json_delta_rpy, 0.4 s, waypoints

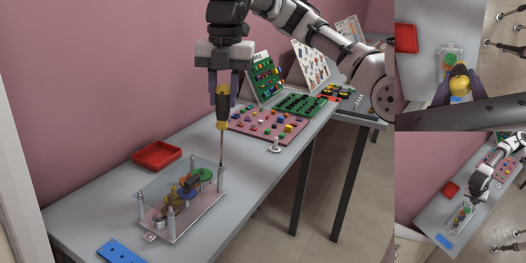R 471 299 1053, 1 -3 -100, -80 -60 1, 31. Base. Camera 12 692 1275, 73 -52 -44, -58 -82 1

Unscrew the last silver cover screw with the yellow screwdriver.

{"arm": {"position": {"x": -0.7, "y": -1.4, "z": -1.9}, "rotation": {"roll": 0.6, "pitch": 0.1, "yaw": 57.5}, "grip": 0.20}, "base": {"forward": 0.0, "left": 0.1, "turn_left": 0.0}}
